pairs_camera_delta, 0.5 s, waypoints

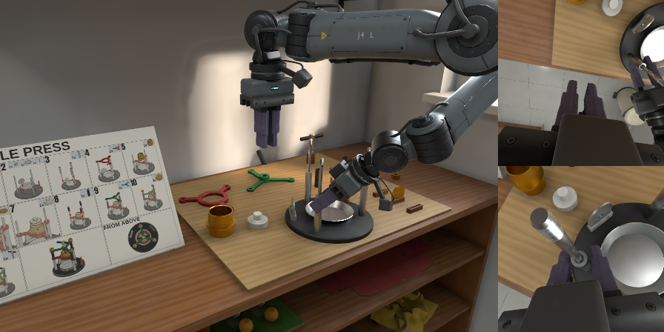R 168 88 905, -59 57 57, 49 -31 81, 28. L 35 -52 764, 0 94 35, 86 -18 48, 13. Base. Camera 505, -1 -93 -36

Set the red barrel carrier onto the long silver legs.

R: position x=+7 y=-8 z=-7 rotation rx=-0.2 ry=+0.1 rz=-0.1 grip=+2 | L: position x=+0 y=+0 z=+0 | base forward=+0 left=+0 turn_left=+0.0
